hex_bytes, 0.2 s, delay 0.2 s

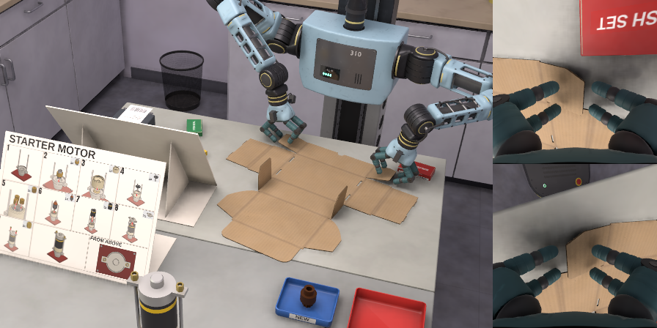R 157 1114 1771, 22 97 -14, 82 -26 -51, 40, tips 19 -28 112, 19 28 113, -19 28 113, -19 -28 112. L 450 1114 1591, -22 97 14, 82 26 -51, 39, tips 19 28 112, 19 -27 112, -19 -27 112, -19 27 112. Base. Camera 1124, 2 56 83, 100 -3 0

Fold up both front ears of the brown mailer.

7FF9037B282E8047FFA458008008008008008008008008008008008008027047AF7DD80580DA44800800800800800800800800800800800800800800800
